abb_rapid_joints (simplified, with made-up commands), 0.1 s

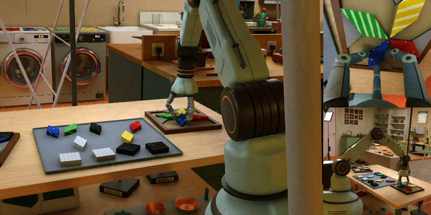R joints 73 39 90 12 50 94, 140 -532 887, 0 1 -100, -100 -9 0, 40, tips 0 -29 147, 25 14 147, -23 13 146. Torso joints 244. Base. Camera 82 788 1314, 10 -95 -29, -99 -11 4
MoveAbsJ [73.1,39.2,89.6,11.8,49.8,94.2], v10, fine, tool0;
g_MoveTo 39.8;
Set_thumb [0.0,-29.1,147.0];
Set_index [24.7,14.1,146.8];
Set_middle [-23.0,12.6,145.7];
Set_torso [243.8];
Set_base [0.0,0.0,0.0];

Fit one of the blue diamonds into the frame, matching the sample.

MoveAbsJ [72.9,39.6,89.5,11.8,49.4,94.2], v30, fine, tool0;
g_MoveTo 24.6;
Set_thumb [0.0,-22.5,144.6];
Set_index [19.9,7.6,144.8];
Set_middle [-21.8,8.9,144.7];
Set_base [0.1,0.2,0.0];
